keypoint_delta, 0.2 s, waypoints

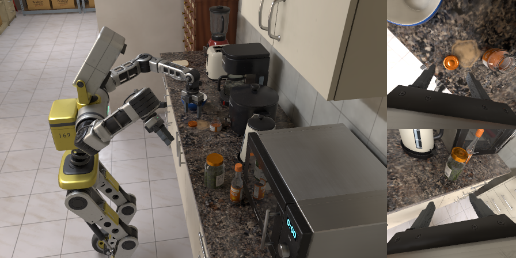R -102 887 1247, 64 67 -38, -9 -42 -90, 82. L -4 965 1607, 0 100 0, 76 0 -65, 74. Camera 1042, 0 55 83, 100 0 0

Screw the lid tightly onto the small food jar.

R499521540510489542525506525 L500500499500500501501500501
